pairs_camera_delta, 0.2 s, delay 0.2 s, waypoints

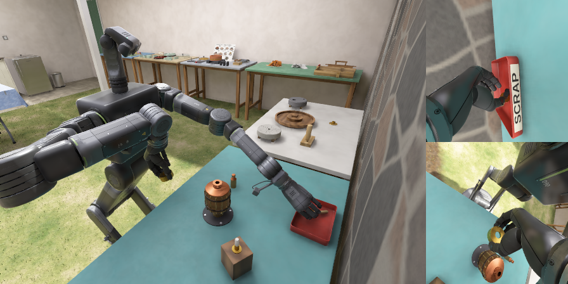R -162 111 743, 38 84 37, -68 -2 73, 38, tips 15 21 124, 21 72 125, 4 74 125, -12 68 122, -27 71 109. L 358 260 837, 69 54 48, -23 -47 85, 23, tips 15 -28 125, 21 -66 126, 4 -66 126, -12 -67 122, -28 -68 109. Base. Camera 688, -2 -87 -49

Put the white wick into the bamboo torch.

R: position x=+0 y=+0 z=+0 rotation rx=-0.1 ry=-0.2 rz=-0.3 grip=-15 thumb thumb_x=+3 thumb_y=+27 thumb_z=-7 index index_x=-1 index_y=-16 index_z=-4 middle middle_x=+1 middle_y=-11 middle_z=-4 ring ring_x=+0 ring_y=+0 ring_z=+0 little little_x=-1 little_y=-1 little_z=+0 | L: position x=-21 y=-43 z=-38 rotation rx=-0.2 ry=-0.6 rz=+0.1 grip=+4 thumb thumb_x=+0 thumb_y=+2 thumb_z=+0 index index_x=+0 index_y=-2 index_z=+0 middle middle_x=+0 middle_y=-2 middle_z=+0 ring ring_x=+0 ring_y=-2 ring_z=+0 little little_x=+0 little_y=-2 little_z=+0 | base forward=+0 left=+0 turn_left=+0.0
